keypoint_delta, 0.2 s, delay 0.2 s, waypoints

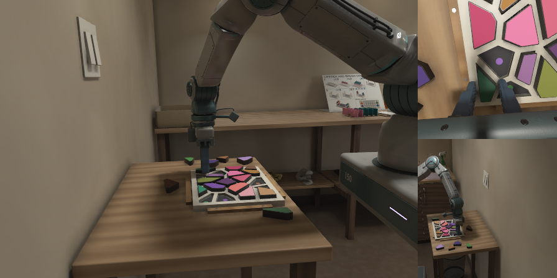R -20 257 868, 0 100 -1, 9 -1 -100, 34. Base. Camera 288, -1 20 98, 100 3 0

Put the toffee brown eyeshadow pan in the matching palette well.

R499470510503501500501501500
